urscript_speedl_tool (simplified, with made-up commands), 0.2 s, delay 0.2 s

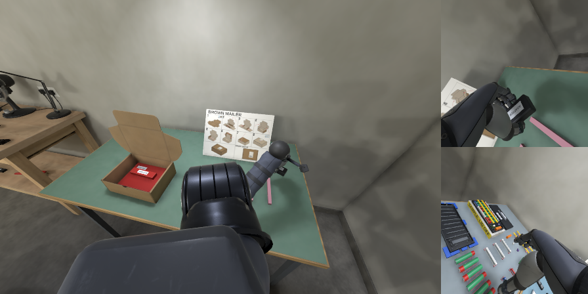R 390 472 -402, 17 98 5, 95 -17 25, 94, tips 16 -8 124, 21 100 126, 4 102 125, -12 103 122, -28 102 104. L 284 544 499, -8 99 13, -70 3 -71, 35, tips 16 -20 124, 21 -70 125, 4 -70 125, -13 -69 122, -27 -66 109. Base. Head 83 39. Camera 1495, 0 63 77, 100 0 0

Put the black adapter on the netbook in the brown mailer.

right: speedl(in_tool([0.000, 0.000, 0.000, 0.00, 0.00, 0.00]), a=5)
right: rq_move(4)
right: set_thumb([0.000, 0.000, 0.000])
right: set_index([0.000, 0.000, 0.000])
right: set_middle([0.000, 0.000, 0.000])
right: set_ring([0.000, 0.000, 0.000])
right: set_little([0.000, 0.000, 0.000])
left: speedl(in_tool([0.000, 0.000, 0.000, 0.00, 0.00, 0.00]), a=5)
left: rq_move(201)
left: set_thumb([0.000, 0.000, 0.000])
left: set_index([0.000, 0.000, 0.000])
left: set_middle([0.000, 0.000, 0.000])
left: set_ring([0.000, 0.000, 0.000])
left: set_little([0.000, 0.000, 0.000])
set_base([-0.271, -0.001, 0.04])
set_head([0.00, 0.00])
